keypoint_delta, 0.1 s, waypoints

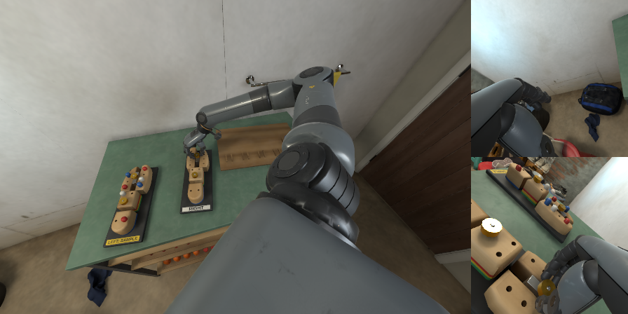R -182 555 480, 0 100 0, -96 0 -27, 20, tips 17 26 124, 25 63 125, 6 63 125, -13 40 67. L -559 273 -204, 0 100 0, 79 0 -61, 96, tips 17 13 122, 29 -106 123, 6 -107 125, -18 -107 121. Base. Head -52 50. Camera 629, 0 77 64, 100 0 0

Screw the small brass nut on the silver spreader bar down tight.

R501501500482499496517499505t503524492i500492497m500492496r500500498 L500500500 B500500500 E503500
